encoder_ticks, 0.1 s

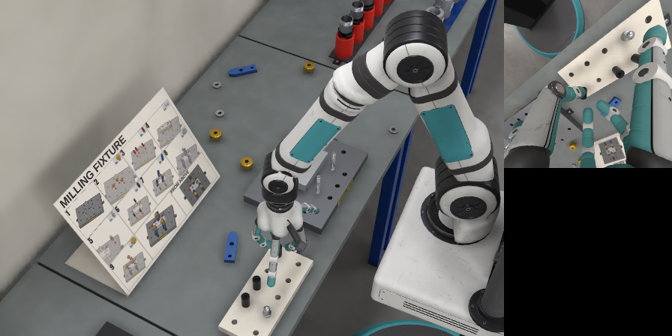R joints -18 18 135 -1 27 22, 409 110 129, 0 -1 -100, 100 -6 0, 28, tips 0 -21 146, 108 -35 134, 13 18 146, -13 18 146, -111 -36 130. Torso joints 772. Base. Camera 25 975 1497, 30 -58 -76, -90 -44 -2
1846,2252,3582,2034,2360,2301,28,0,-21,146,108,-35,134,13,18,146,-13,18,146,-111,-36,130,772,0,0,2048

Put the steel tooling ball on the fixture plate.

1755,2264,3564,2048,2365,2379,31,0,-23,147,112,-36,130,14,19,147,-14,19,147,-113,-36,129,772,0,0,2048
